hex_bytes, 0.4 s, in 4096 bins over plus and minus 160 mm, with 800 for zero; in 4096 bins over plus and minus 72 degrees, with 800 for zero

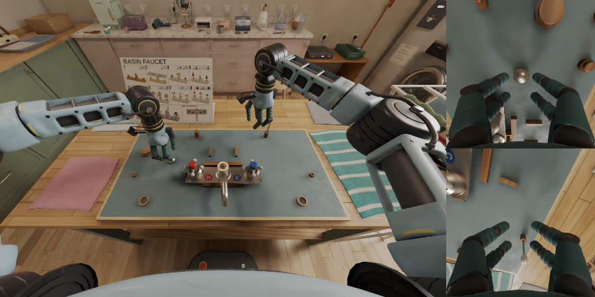R 130 386 448, 0 100 0, -35 0 94, 34, tips 19 -25 131, 19 25 131, -19 24 131, -19 -24 131. L -213 452 343, 0 100 0, -1 0 100, 36, tips 19 26 131, 19 -26 131, -19 -26 131, -19 25 131. Base. Head 0 51. Camera 534, 0 78 63, 100 0 0

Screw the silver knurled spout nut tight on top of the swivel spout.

800800800800800800B2C80080080080080080080080080080080080081880F9EE800800800BBA8007B180080084D7FB80084A8008007B37FF800800800800800
